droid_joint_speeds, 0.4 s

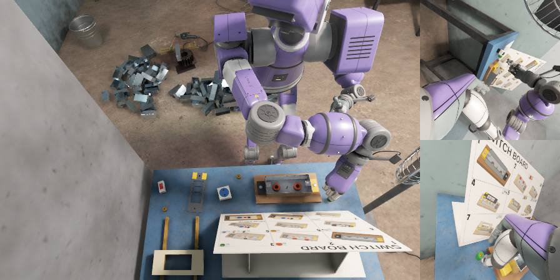R joints 119 -11 -99 80 63 -105 135, 495 125 921, 5 5 -100, 71 -71 0, 17, tips 15 24 125, 15 69 125, 6 43 74, -10 40 66. L joints -37 15 17 131 -38 57 -143, 214 158 952, 34 -63 70, -69 34 64, 96, tips 15 12 123, 21 -106 124, 4 -106 125, -13 -107 122. Torso joints 399. Base. Camera 758 -184 1732, -51 -10 -86, -1 99 -12

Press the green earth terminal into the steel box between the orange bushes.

[-0.15, 0.03, 0.03, -0.01, -0.15, 0.01, -0.04, 0.88, 0.002, 0.018, -0.001, 0.002, -0.012, -0.002, 0.000, 0.000, 0.000, 0.000, 0.000, 0.000, 0.01, 0.00, -0.01, -0.01, 0.00, 0.00, 0.00, 0.00, 0.000, 0.000, 0.000, 0.000, 0.000, 0.000, 0.000, 0.000, 0.000, 0.000, 0.000, 0.000, 0.004, 0.000, 0.000, 0.000]
